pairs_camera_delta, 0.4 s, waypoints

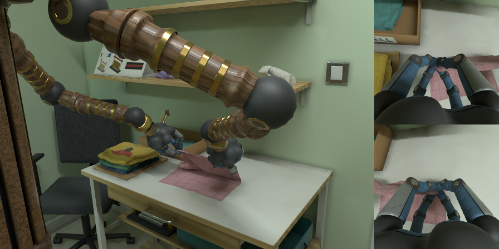R 176 154 1279, 33 46 82, 26 79 -55, 5, tips 0 -13 175, 9 -2 172, -1 11 173, -11 1 173. L -41 116 1443, 58 51 63, 77 -60 -22, 3, tips 0 12 175, 10 2 174, 1 -11 176, -10 -2 174. Base. Camera 617, -4 -96 -28

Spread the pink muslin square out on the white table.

R: position x=-17 y=+33 z=-19 rotation rx=+1.0 ry=+0.5 rz=-0.7 grip=-5 thumb thumb_x=+0 thumb_y=+14 thumb_z=-9 index index_x=-21 index_y=+2 index_z=-15 middle middle_x=+1 middle_y=-20 middle_z=-13 ring ring_x=+21 ring_y=-1 ring_z=-15 | L: position x=-17 y=+32 z=-19 rotation rx=+1.0 ry=-0.1 rz=-0.9 grip=-3 thumb thumb_x=+0 thumb_y=-16 thumb_z=-11 index index_x=-23 index_y=-3 index_z=-17 middle middle_x=-1 middle_y=+27 middle_z=-20 ring ring_x=+24 ring_y=+2 ring_z=-18
